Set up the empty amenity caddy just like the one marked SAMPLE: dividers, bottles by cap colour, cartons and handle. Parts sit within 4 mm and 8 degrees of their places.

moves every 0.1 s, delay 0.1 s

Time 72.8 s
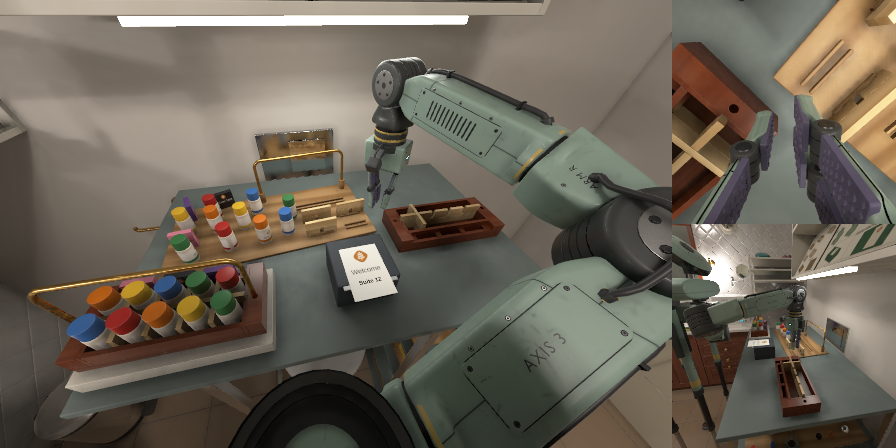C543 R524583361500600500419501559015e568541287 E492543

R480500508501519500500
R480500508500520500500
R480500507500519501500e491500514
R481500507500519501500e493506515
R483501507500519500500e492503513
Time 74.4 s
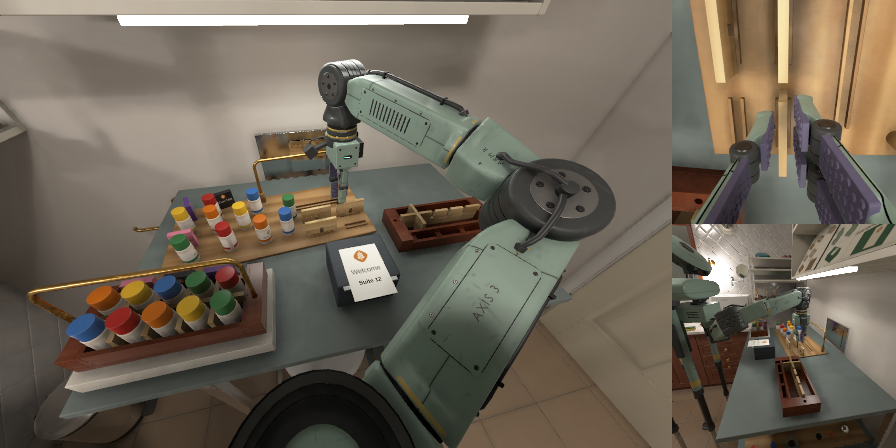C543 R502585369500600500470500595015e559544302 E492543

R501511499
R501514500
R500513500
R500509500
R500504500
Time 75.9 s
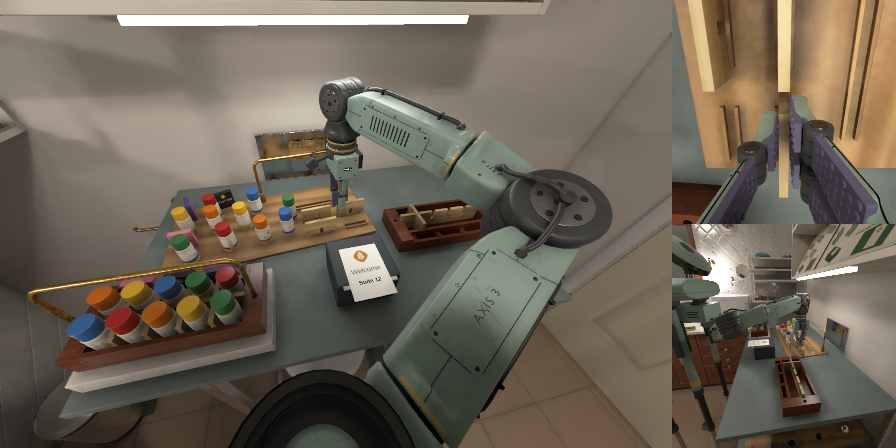C543 R503592369500600501470499595007e561547302 E492543

R500494500
R501488500
R504483499
R509482497500499500500
R518485495501493499500e507494488
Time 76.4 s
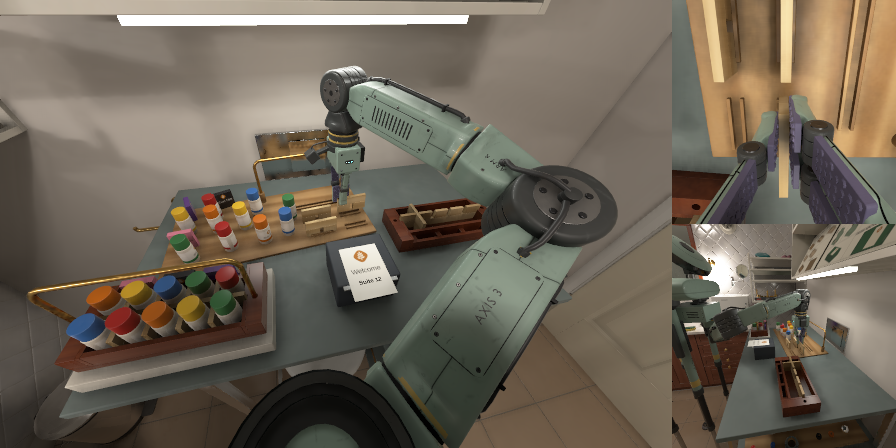C543 R505585369500600501469499595007e561545301 E492543

R525490493502486498500e511497484
R525493492502483498500
R523495493502482498500
R522495494502481497500
R523494493502481496500
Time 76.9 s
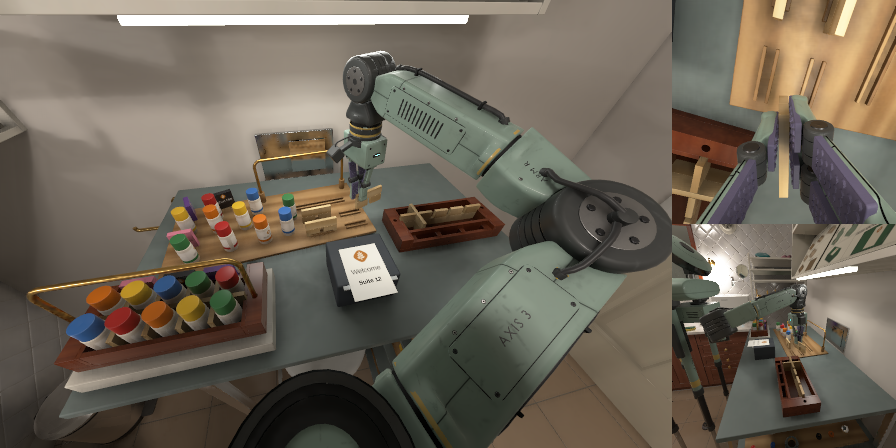C543 R517581365503600505442497581007e568546292 E492543

R523494493502482496500
R524494493502482497500
R525494493501482497500e511504483
R525495492501482496500e510502483
R525495492502481496500e510504483
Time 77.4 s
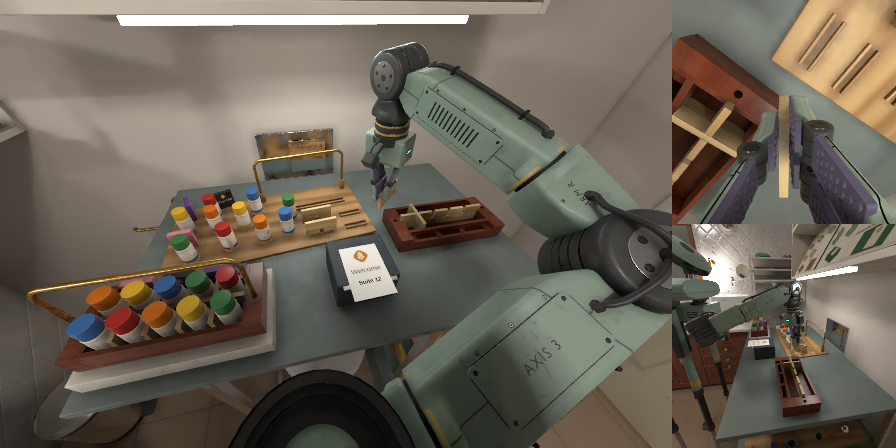C543 R531578361506599510418499557007e574549284 E492543

R525496492502481496500e508498479
R525496493501482495500e506491476
R525497493501482495500e506496479
R525498492501481495500e508504481
R524500492501482495500e509509483
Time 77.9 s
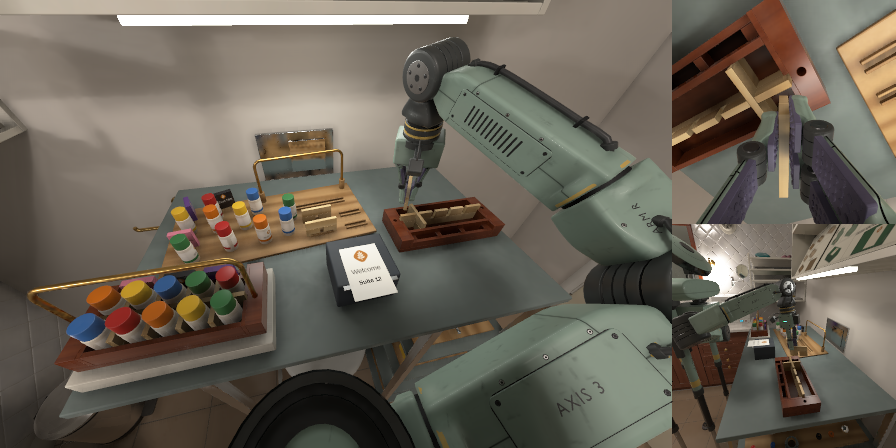C543 R544576357510598516403506524007e578548273 E492543

R522500493500482495500e508508485
R521501493500482495500e506506485
R521501493500482494500e504497478
R521501493501483494500e503495477
R523502492501485495500e505502479
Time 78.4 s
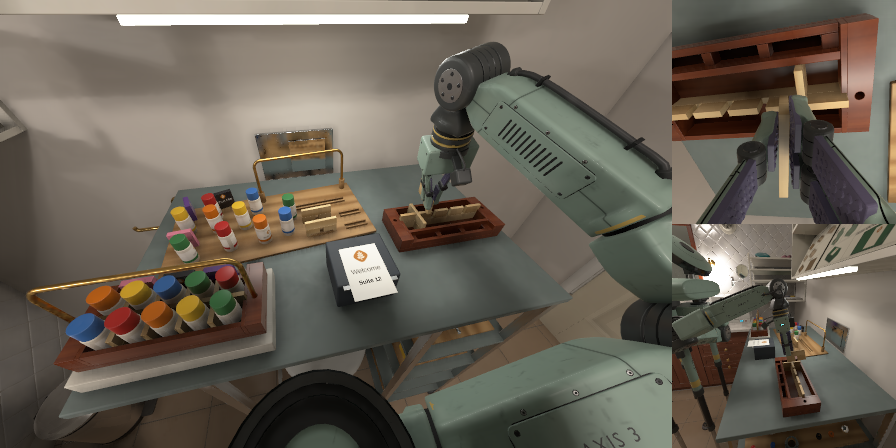C543 R556577353514597521402516492007e581550263 E492543

R524504492500487496500e506509482
R517507495500493498500e504508489
R508509497
R502506499
hold
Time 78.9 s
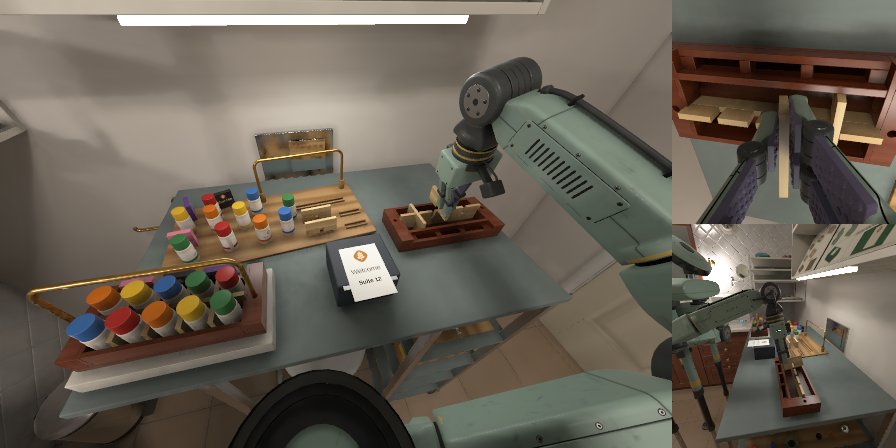C543 R563580350515596523404519480007e583553257 E492543

hold
R500502500
R500503500
R500504500
R500503500
R499502502
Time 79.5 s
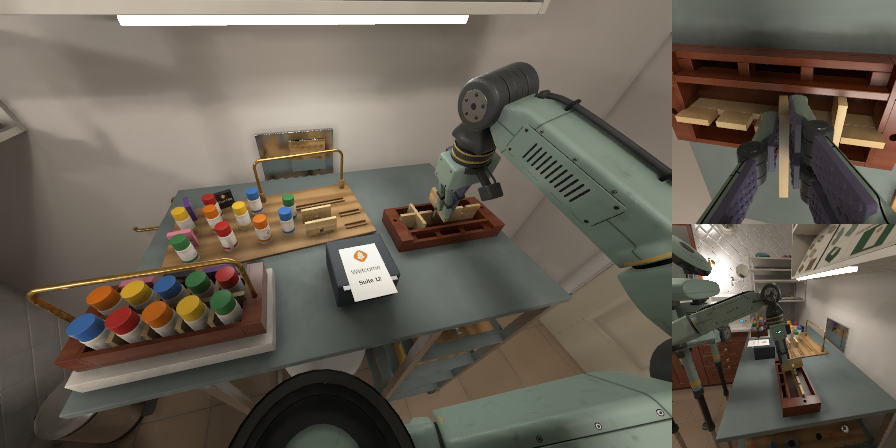C543 R563581350515596523404519480007e583554257 E492543

R499501504
R499503505497500500500
R499505504494501499500
R498506503492501498500
R499505503493501498500
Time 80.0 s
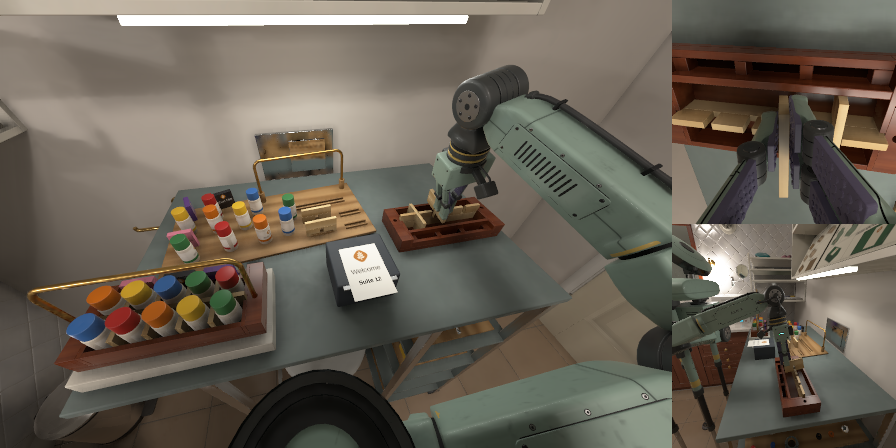C543 R563583352516597516404519480007e582552262 E492543

R500504500496501499500
R500503498498501500500
R500504499496501499500
R499505501493501499500
R497505501e496495510
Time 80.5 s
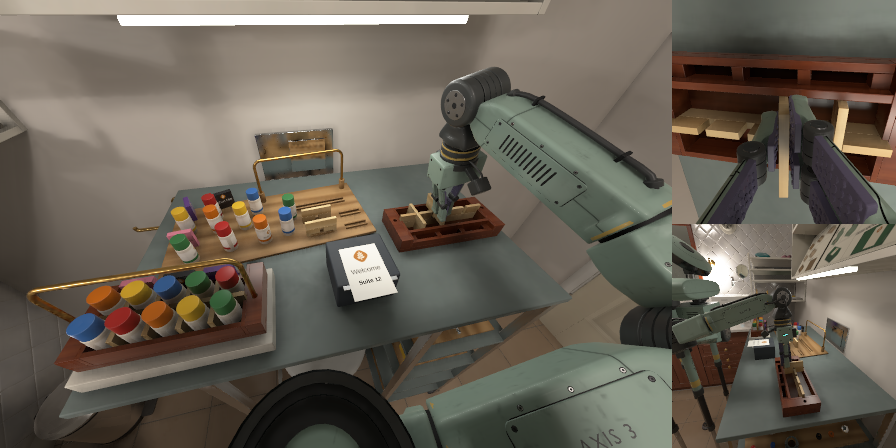C543 R563585353518598508404519480007e580551267 E492543

R495503500e497495504
R496501500e499498502
R498501502499500501500
R500503501498500507500
R502504500498499511500e502505498
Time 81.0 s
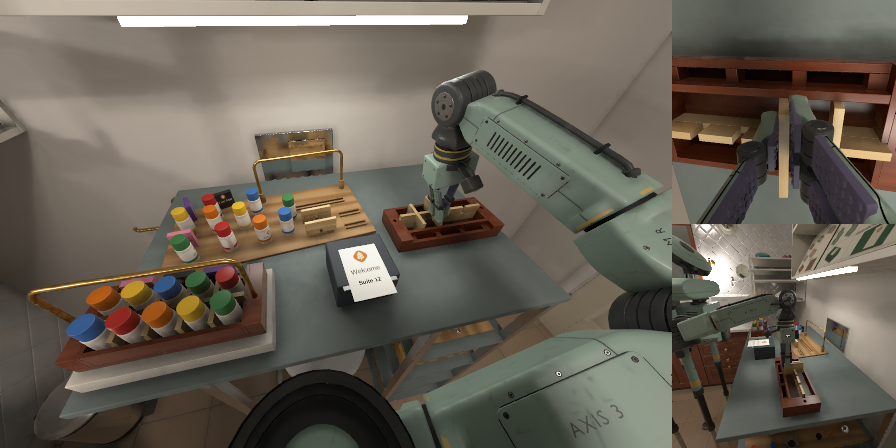C543 R562586353517598504404518480007e580551269 E492543

R502503499498499509500e501501497
hold
R499500500
hold
R499500500500500501500
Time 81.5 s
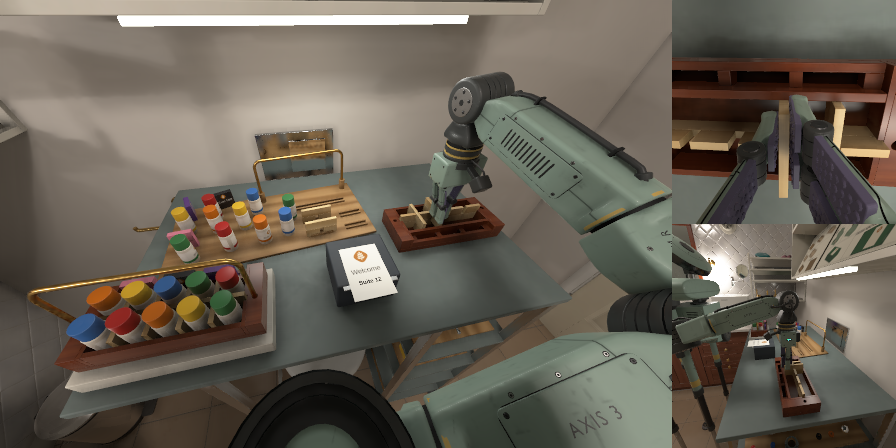C543 R562587353507600502402508480007e580551268 E492543

R501504500499500504500
R502508501499500508500
R502510501499500506500e502506499
R501509500e500497497
Re499495498
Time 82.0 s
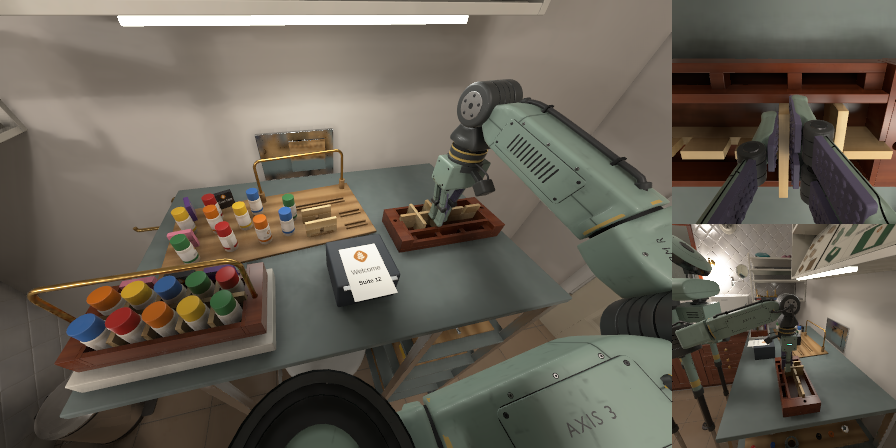C543 R563590353500600500402500480007e581553268 E492543

hold
hold
hold
R500501500500500500510
R500501500500500500508
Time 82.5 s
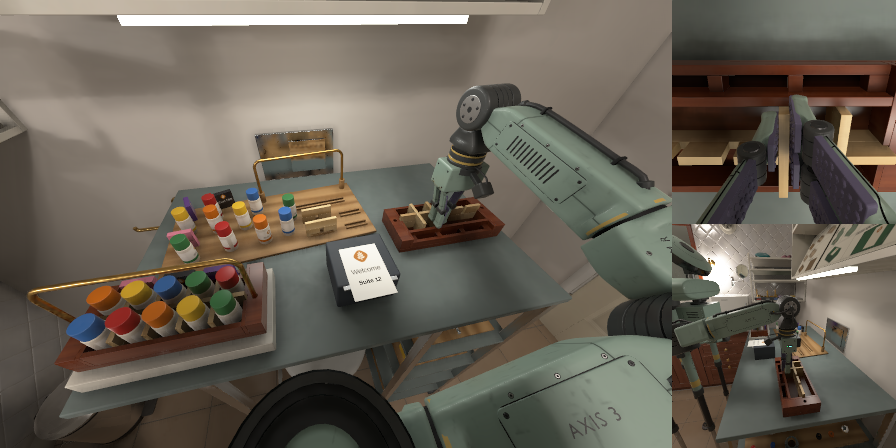C543 R563591353500600500402500480007e581553267 E492543

hold
hold
hold
hold
hold
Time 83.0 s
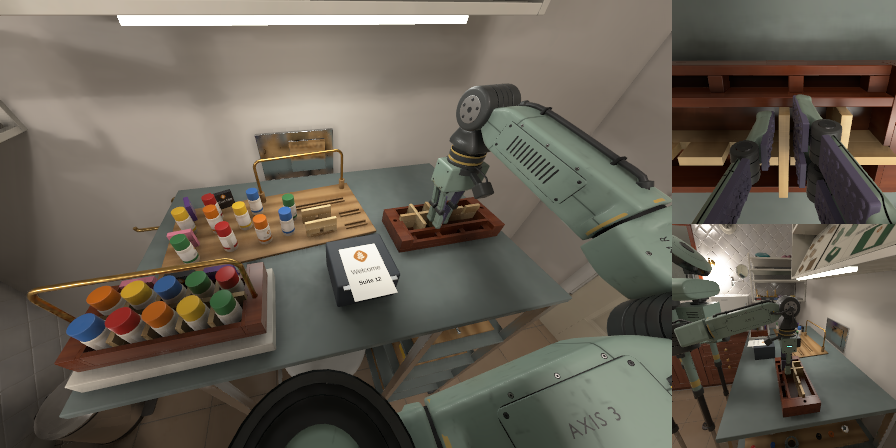C543 R563591353500600500402500480015e581553267 E492543

hold
R500495500
R499489500
R495485500
R488486500500501500500
R478490499500507500500
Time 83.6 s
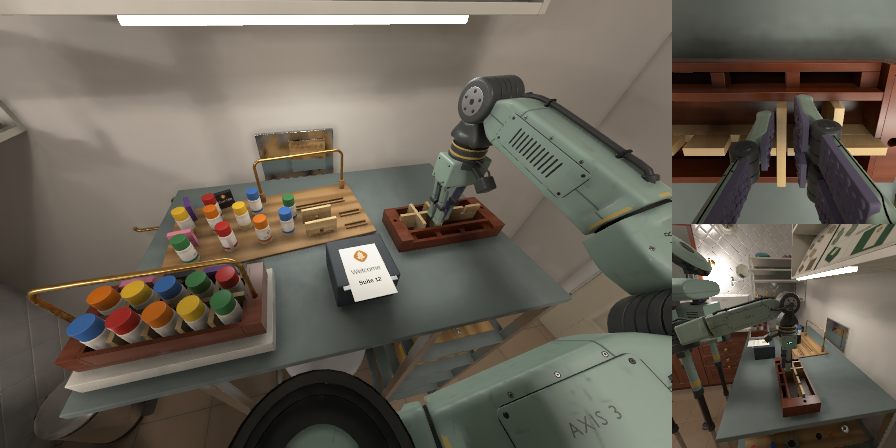C543 R561586353500600500402500480015e580551268 E492543

R470494499500513500500e494487504
R468497499500516500500
R471498499500517500500
R471499499500518501500
R470499499499519501500
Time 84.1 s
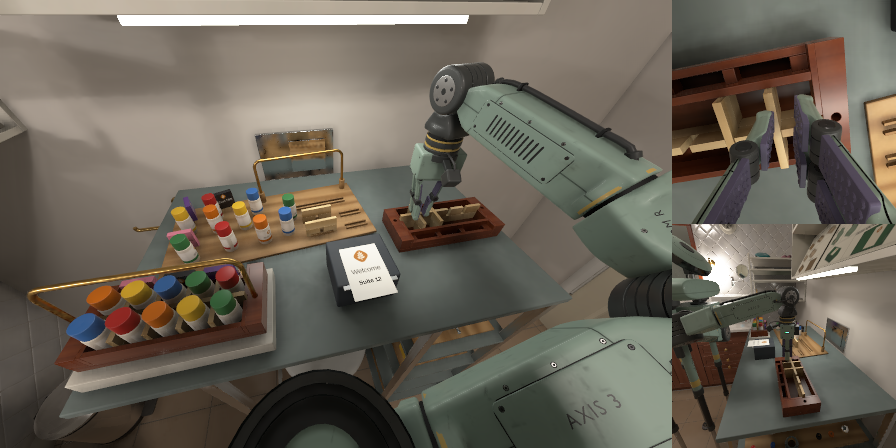C543 R546584353500600501400500506015e577545271 E492543

R469499499499519500500e495497511
R468499499500519500500e496500512
R468499499500519500500e494495510
R467499498500518501500e492491510
R466499498500518501500e494499515
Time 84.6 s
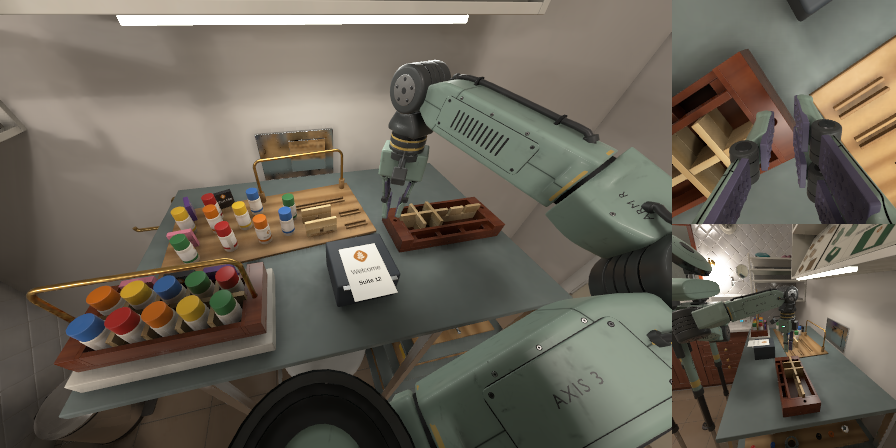C543 R529583352500600500408500540015e573541277 E492543

R466500499500518500500e494501517
R466501499500519500500
R468500499500519500500e490496515
R469500499500518501500e491502518
R468500499500518501500e490499517
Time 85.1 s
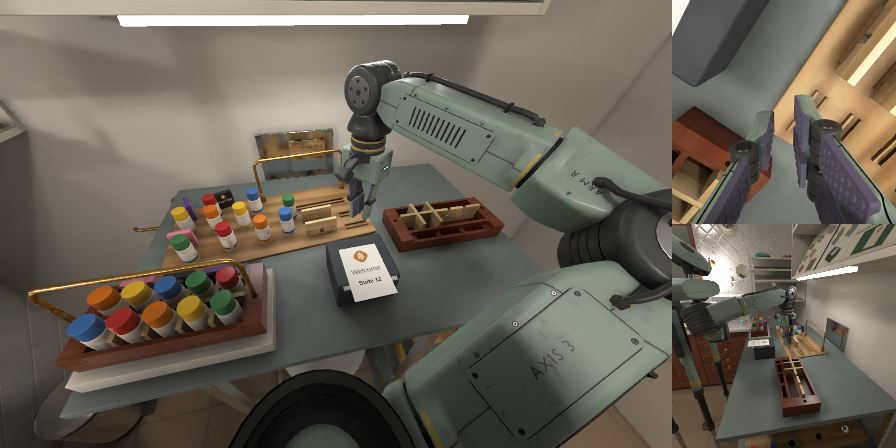C543 R511583351500600500427500569015e569541286 E492543

R470500499500518500500e490498517
R471500498500518500500e490501518
R472501499500519501500e489499516
R473501499500518501500e489501516
R472500499500516500500e487502519
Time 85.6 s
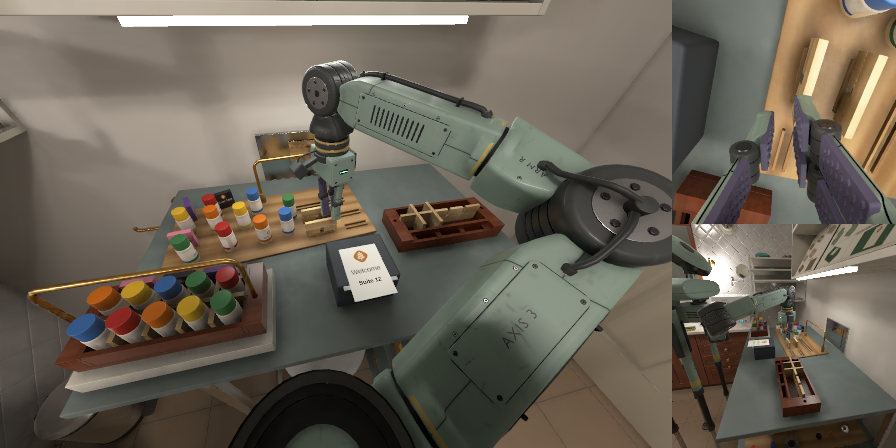C543 R495584350500600500455500589015e563540295 E492543

R471500499500513500500e485498517
R478503500500508500500
R487506499
hold
R499502500500500501500
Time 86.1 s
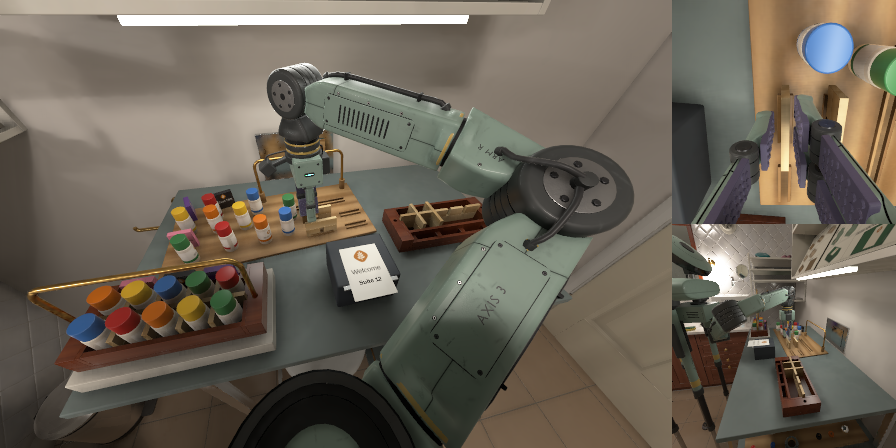C543 R484585350501600500470500595015e558540301 E492543

hold
R500500500
hold
R500503500
R500506501
R500511501
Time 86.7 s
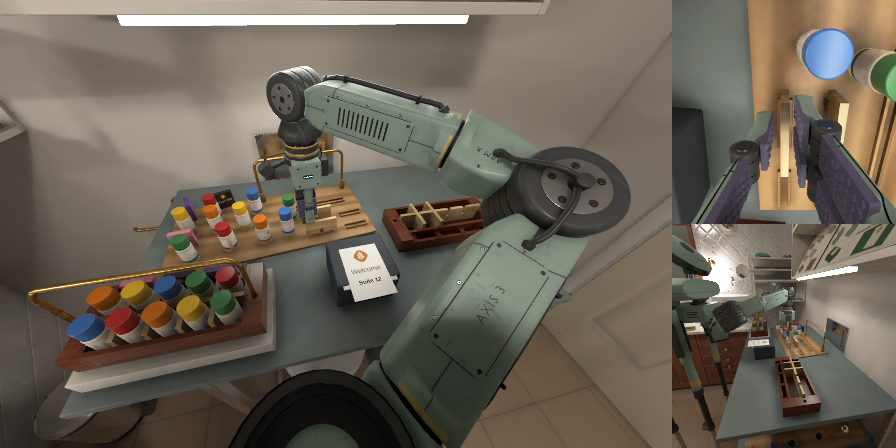C543 R484586350500600500470500595015e558540301 E492543

R500514500
R500513500
R501509500
R500504500
hold
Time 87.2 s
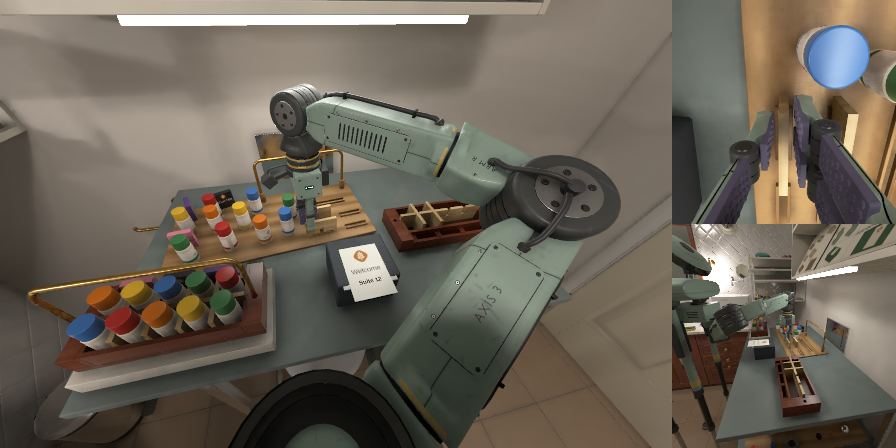C543 R484592350500600500470500595015e559543302 E492543

hold
R500500500500500500485
hold
hold
hold
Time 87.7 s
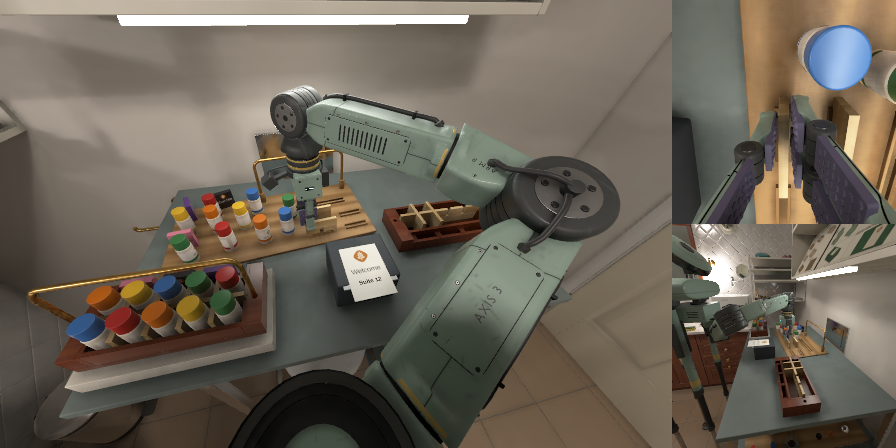C543 R484592350500600500470500595008e559543302 E492543

hold
hold
hold
hold
R500494500
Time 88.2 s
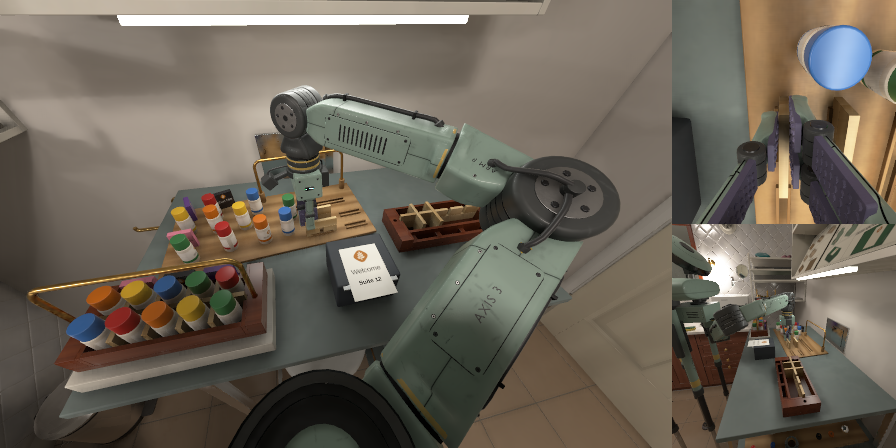C543 R484592350500600500470500595007e559543302 E492543

R501488500
R504484500
R509484500
R520487500501496499500e508497488
R530491501502490499500e514502484
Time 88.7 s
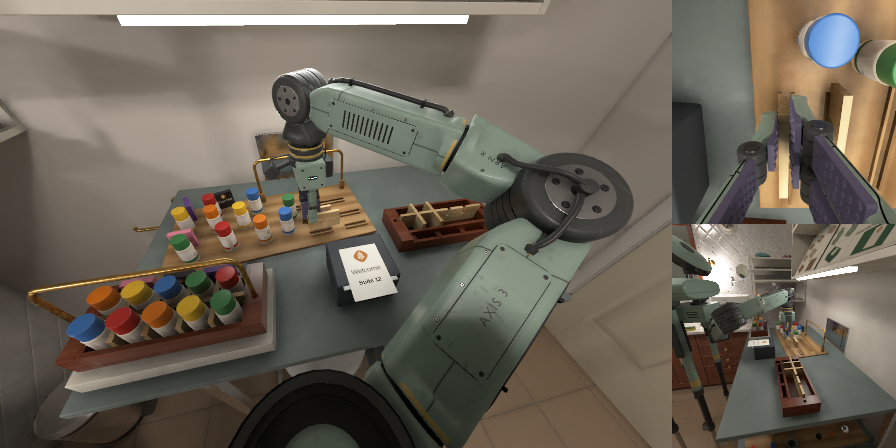C543 R488585350500600501468499595007e560541299 E492543

R534493501502486498500
R532495500502484498500
R531496500502482497500
R532495501502482497500
R532495501502483497500
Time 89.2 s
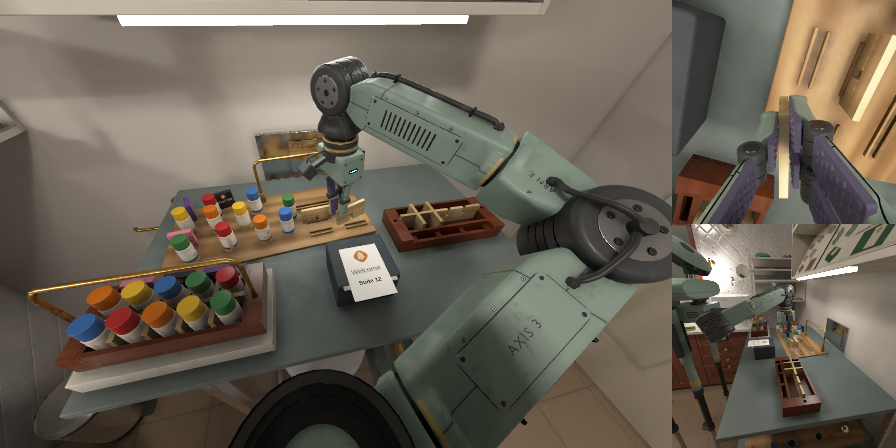C543 R506582351503600505441497580007e569547290 E492543

R534495501502482496500e512507484
R536494501502482496500e512502479
R536494501502482496500e510494474
R536495500502482496500e510497475
R537495500501482496500e509503480
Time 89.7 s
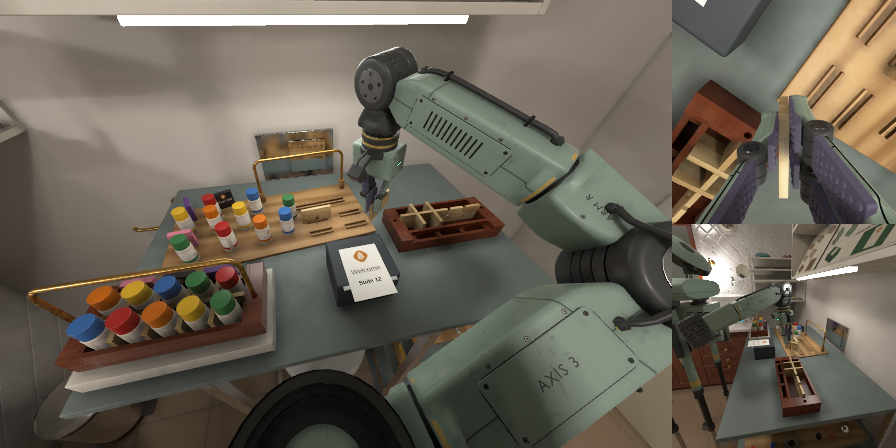C543 R525579351506599511417499556007e575548279 E492543

R537495501501482496500e507498478
R537496501501483496500e506496477
R536497501502483495500e507502481
R536498501502482495500e508509485
R534498501501482495500e506505485
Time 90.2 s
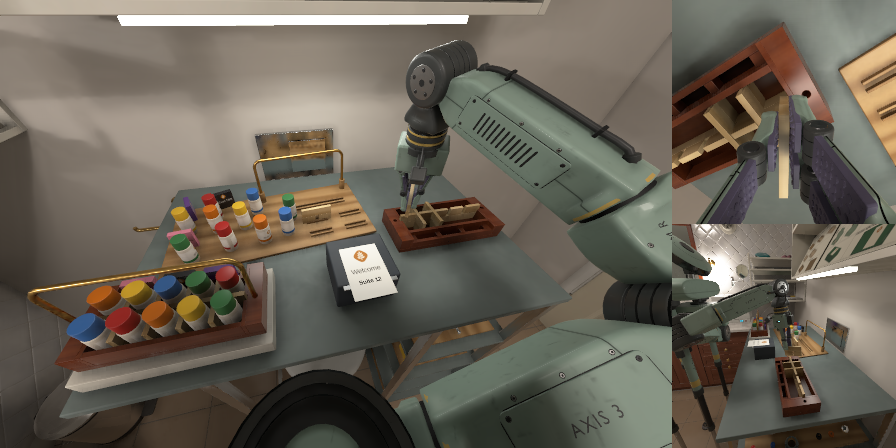C543 R545577351510598516404505526007e580550268 E492543

R533499501500482495500e502495482
R531500501501483495500e502496483
R530500501501483495500e504504487
R531500501501482494500e505509490
R531501501501483494500e504509491
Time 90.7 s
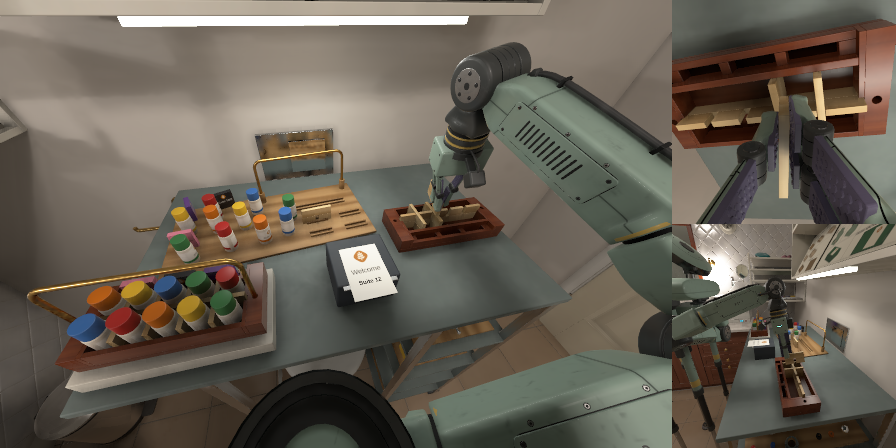C543 R562577352513597520401514494007e582551260 E492543

R531503501500487495500e504509492
R529505501500491497500e504509492
R519507501
R508509501
R502506500500500499500
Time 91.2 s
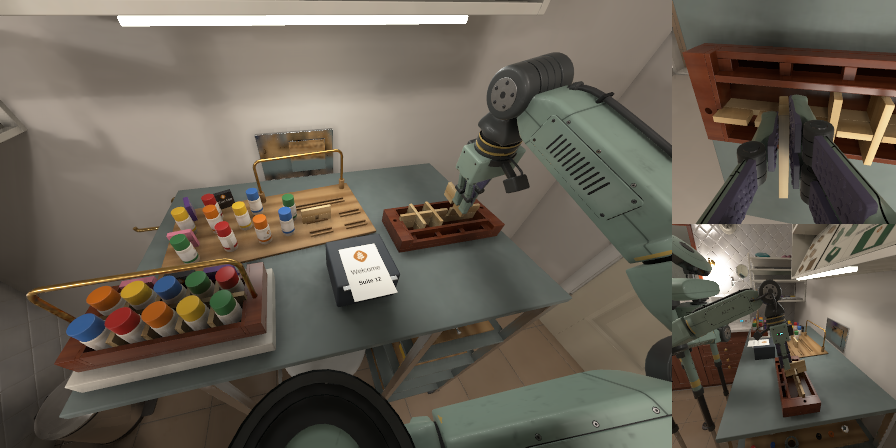C543 R574580353514596523404519480007e584555257 E492543

hold
hold
hold
R500501500
R500503500
R500504500
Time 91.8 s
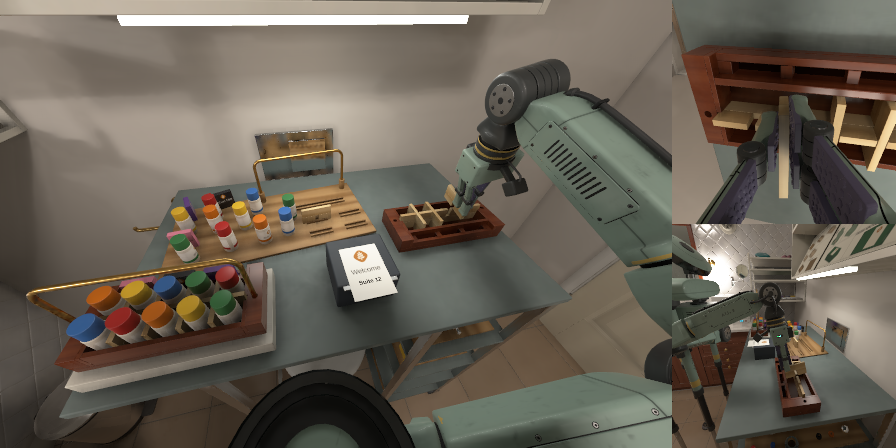C543 R574581352515596522404519480007e584556257 E492543

R500503501
R500502503
R499501504499500500500
R499503504497501500500
R499504504494501499500
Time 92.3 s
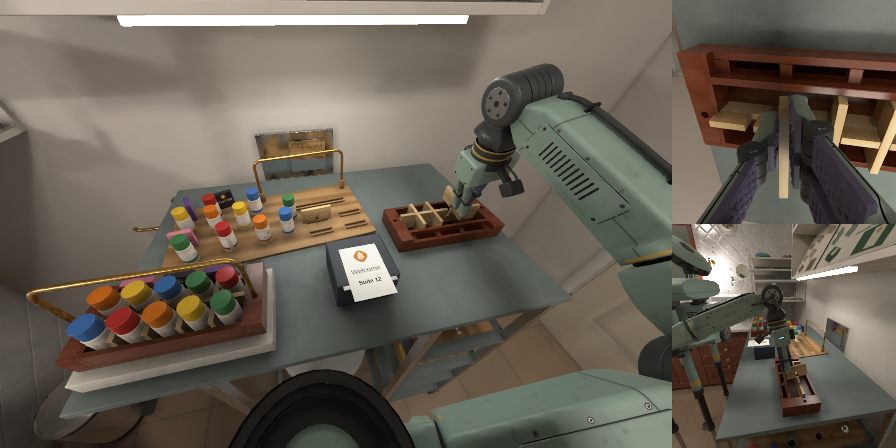C543 R574582354515597520404519480007e583556259 E492543

R499505503492501498500
R498505503493501498500
R499504500496501499500
R500502498
R500504499497501499500
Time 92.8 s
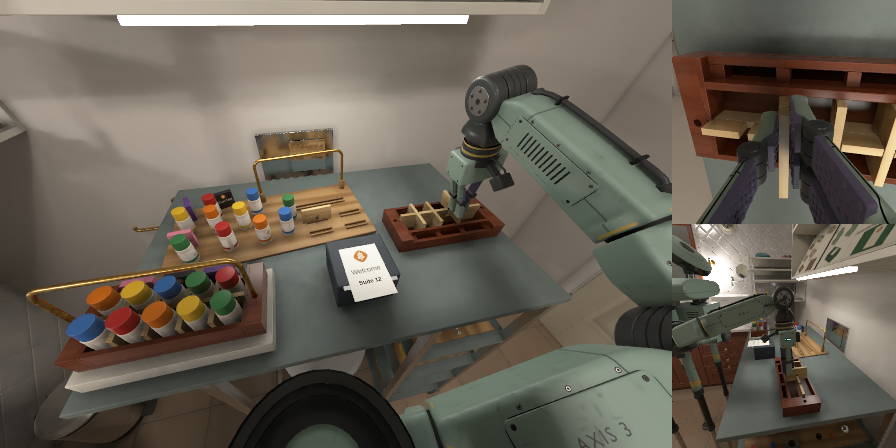C543 R573584354517598510404519480007e582554265 E492543

R499505502494502499500e495493512
R497505501494501499500
R495503500
R497501501
R498501502500500502500
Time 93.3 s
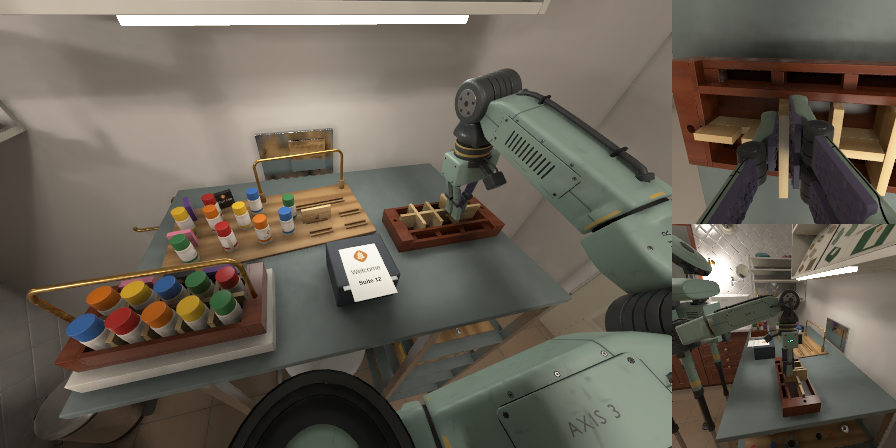C543 R572586355519598504404519480007e580552268 E492543

R500502501499500507500e499497501
R502503500498499511500e499495498
R502503499498499508500
R500502500
R499500500500500501500
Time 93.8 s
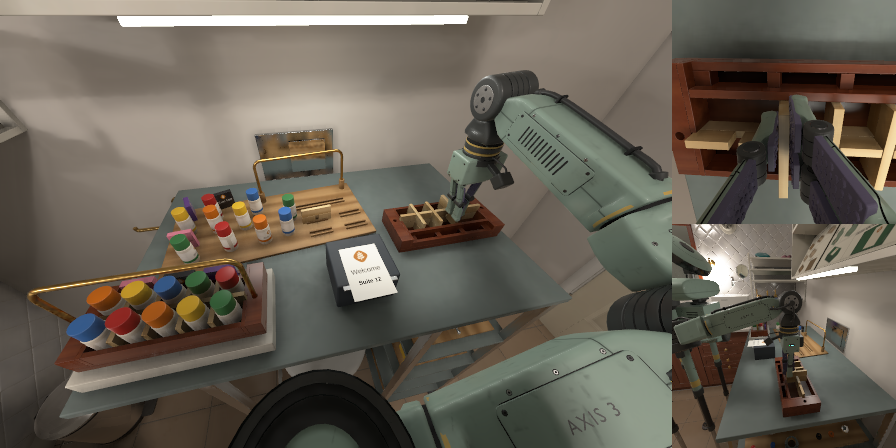C543 R573587355508600501402508480007e580551268 E492543

hold
R499501500
R501504501499500504500
R502508501498500507500
R502510501499500506500
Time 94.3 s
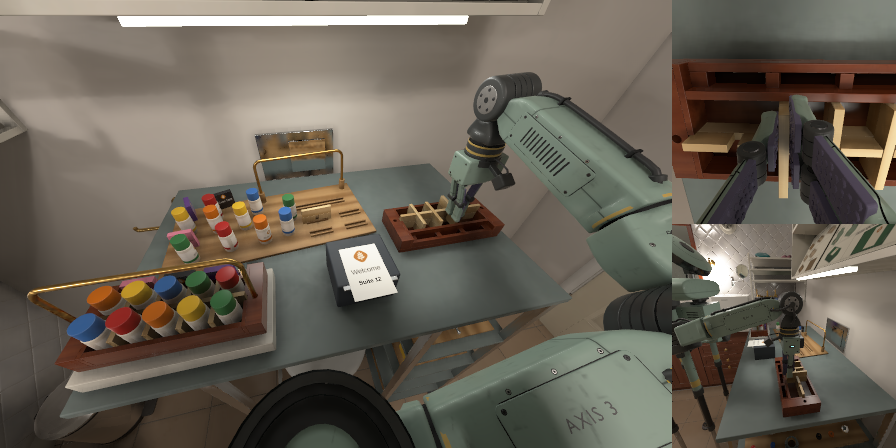C543 R574589355502600500402502480007e581554269 E492543

R501509500
hold
hold
hold
R500500500500500500510
R500500500500500500508
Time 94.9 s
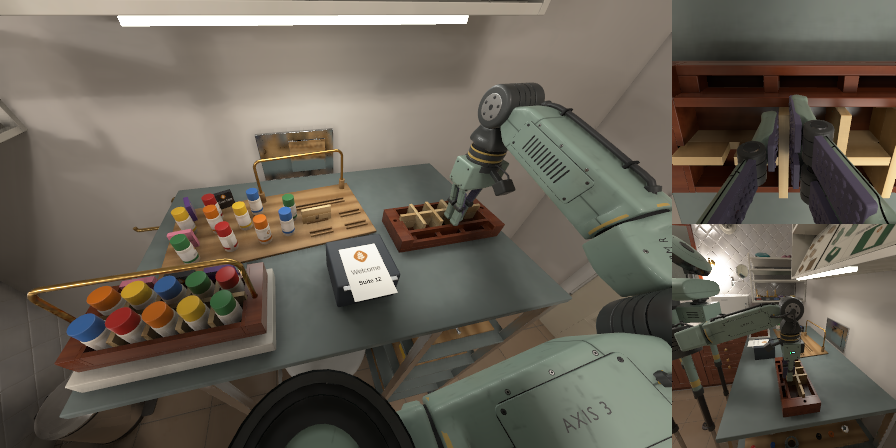C543 R574591355500600500402500480007e581555269 E492543

hold
hold
hold
hold
R500494500e498494500
R499488500e497491501
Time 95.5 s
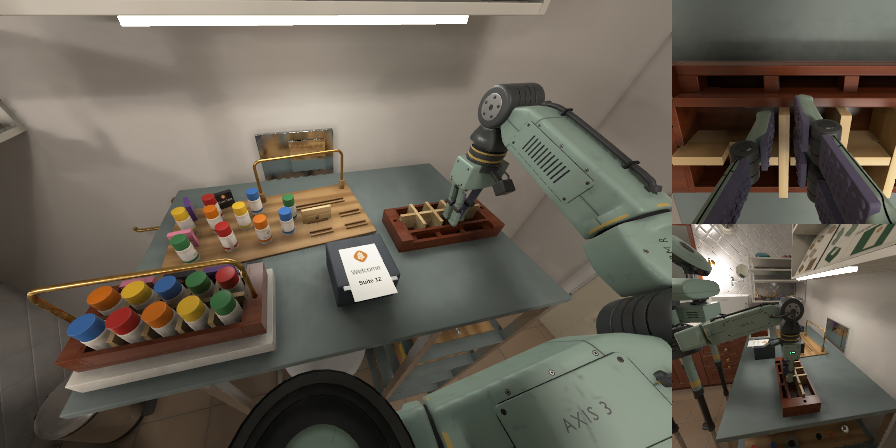C543 R574591355500600500402500480015e581554269 E492543

R494485501500499500500e496491503
R487487502500498500500e496492505
R477490503500492500500e496494507
R471494504500486500500e497498508
R470497504500483500500e497500510
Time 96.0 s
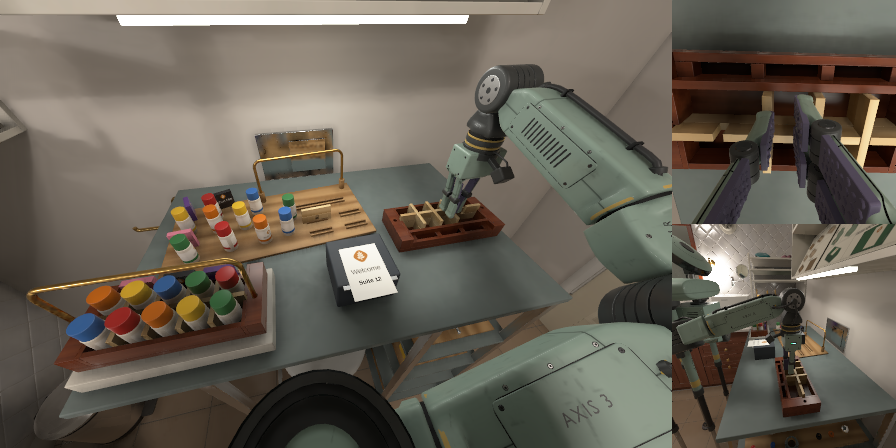C543 R567584356500600500404500472015e579551272 E492543

R473499504500482500500e497501510
R474499503500481500500e497501510
R473499503500481500500e497501511
R472499504500481501500e496500512
R472499504500481501500e494494510
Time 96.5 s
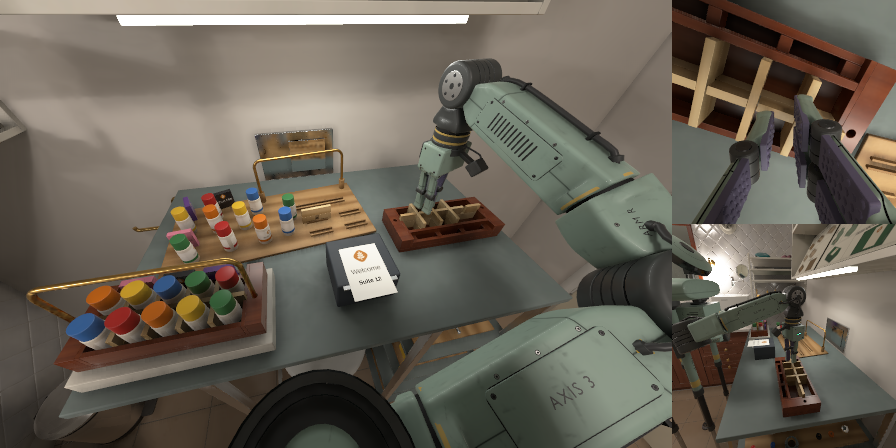C543 R552583358500600500419500441015e577551277 E492543

R471499504500481500500e492488509
R470499504500481500500e492491511
R469500504500481500500e493497514
R468500505500481500500e493501516
R469500505500482501500e492502517
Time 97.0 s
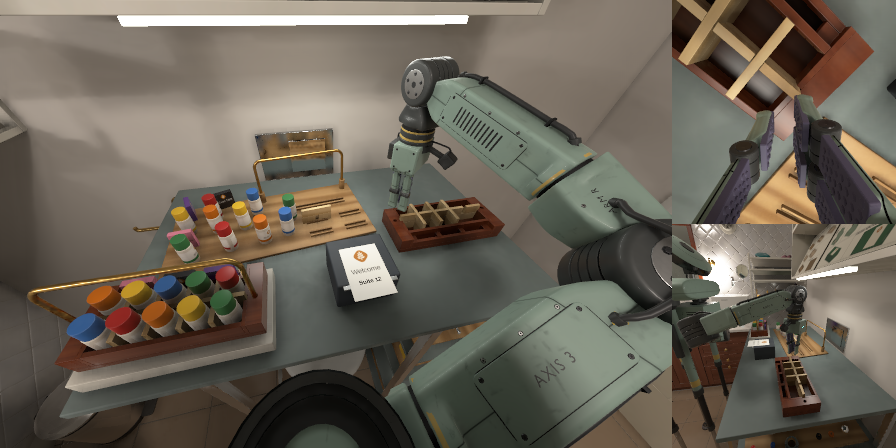C543 R535583360500600500445500416015e573548284 E492543

R469500504500482501500e492502517
R469500504500481500500e491502518
R469500504500481500500e490501518
R471501504500481500500
R472500504500481500500
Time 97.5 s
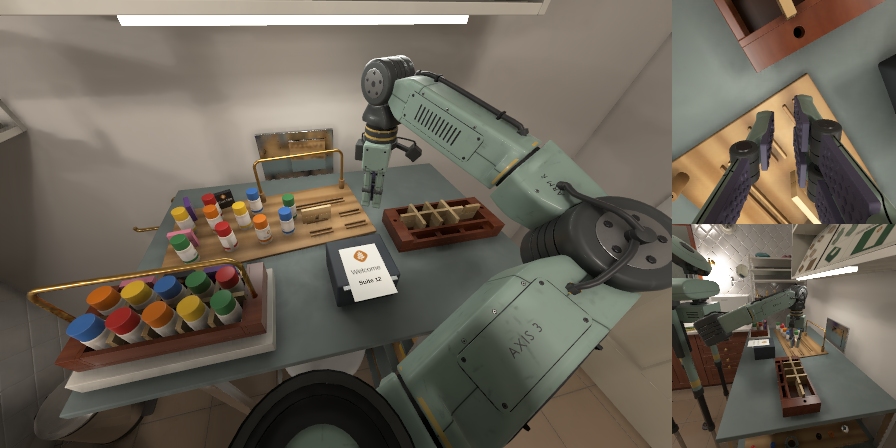C543 R519583363500600500478500403015e568549294 E492543

R473500504500482500500
R474501504500482501500
R475501503500481501500e490501514
R475500503500481500500
R472499504501483500500
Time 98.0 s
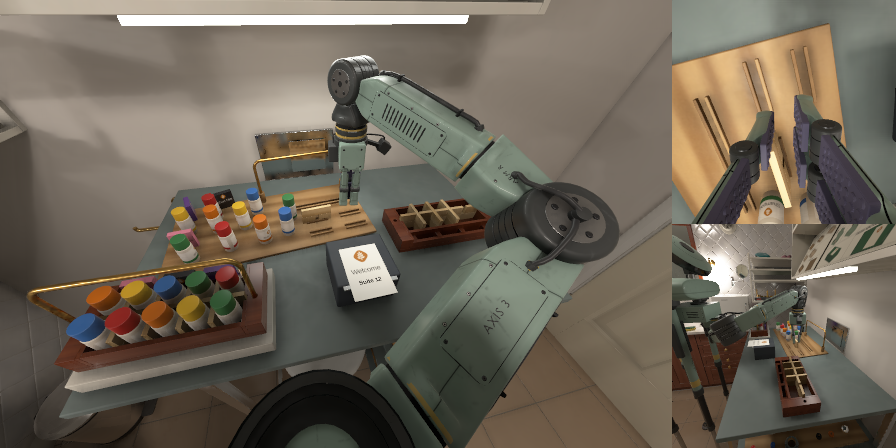C543 R504583365500600500513500401015e562550302 E492543

R471501504500486500500
R478504503500491500500
R487506502
R494504501
hold
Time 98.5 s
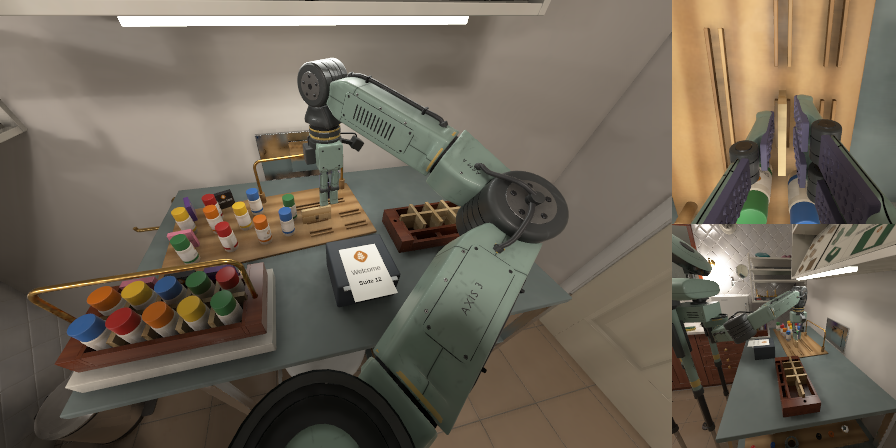C543 R493585366500600500530500405015e557552309 E492543

hold
hold
R501503500e502499497
R501507500e503501497
R500512500e503505499
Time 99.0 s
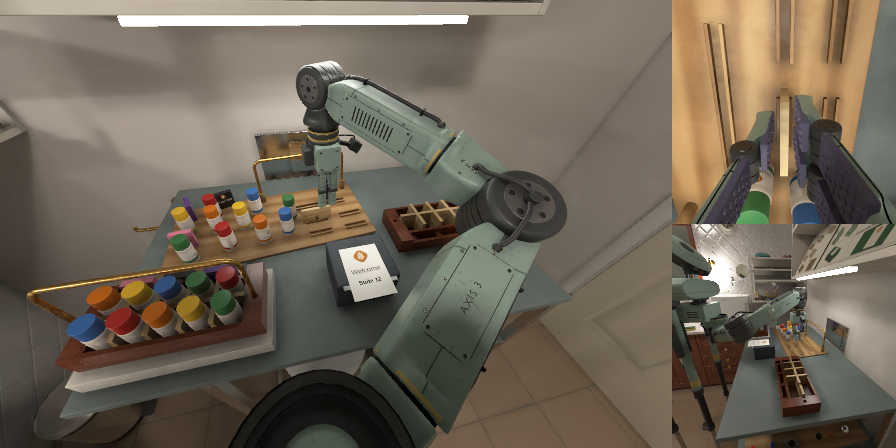C543 R493586366500600500530500405015e557551308 E492543

R500514500e503506500
R500513500
R500509500
hold
R500501500
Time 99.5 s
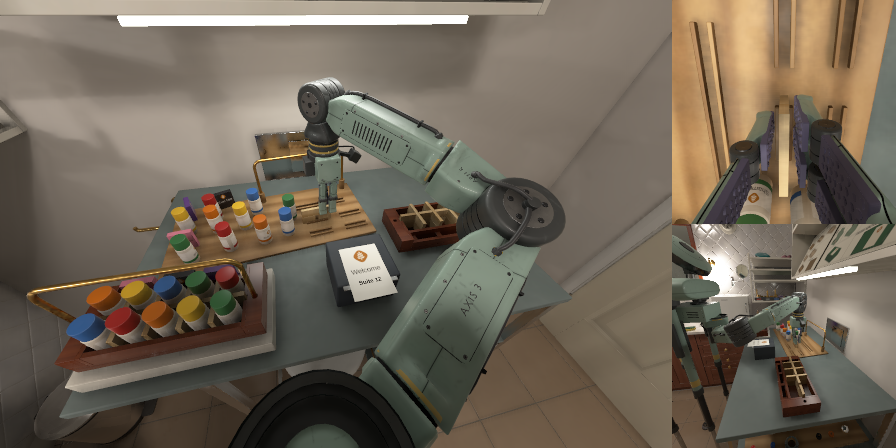C543 R493592366500600500530500405015e558554308 E492543

R500500500500501501485
hold
R500500500500500500500
hold
hold
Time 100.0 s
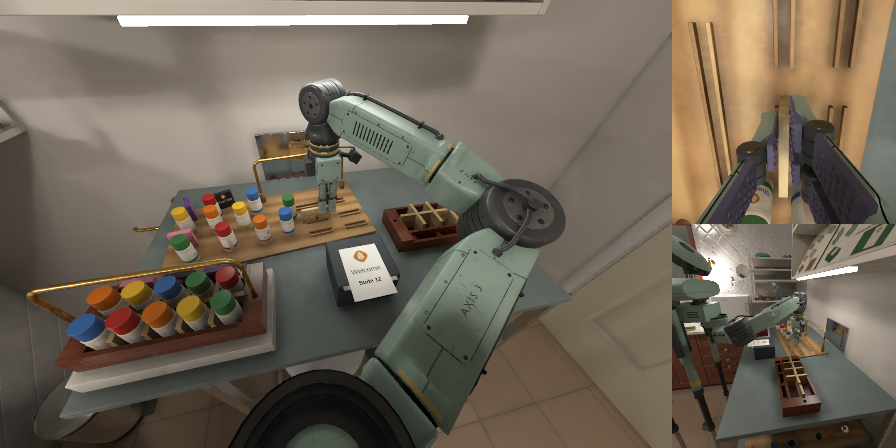C543 R493592366500600500530500404008e559554308 E492543

hold
hold
hold
R500494500
R501488500
